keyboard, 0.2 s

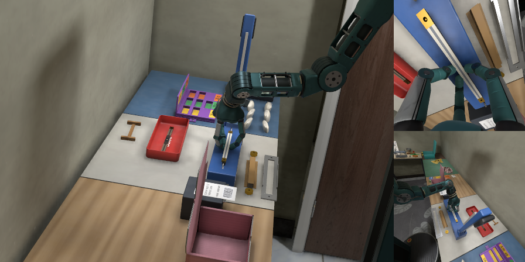R 189 848 1747, 4 100 0, 36 -1 -93, 17, tips 0 -16 151, 17 10 153, -13 8 151. Base. Camera 938, 5 42 91, 99 -11 0

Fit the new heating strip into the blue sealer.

> r5 z20 thumb 0 -8 1 index 8 5 1 middle -8 5 1
